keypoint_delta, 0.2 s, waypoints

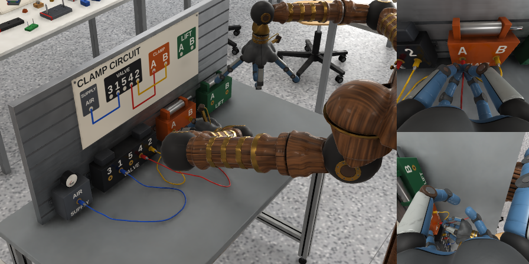R 219 1073 1696, 0 100 0, 3 0 -100, 24, tips 0 -22 163, 146 0 158, 0 22 163, -146 0 157. L -51 1219 1575, -69 42 59, 23 -64 73, 0, tips 0 9 178, 7 -1 179, 1 -11 179, -13 2 179. Base. Camera 1286, 0 61 79, 100 0 0

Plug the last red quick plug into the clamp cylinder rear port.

R500500501498501502498500493i500500500m500501500r500500500 L490500508500496502498502496t500495497i490501494m500511493r511498494 B500500500
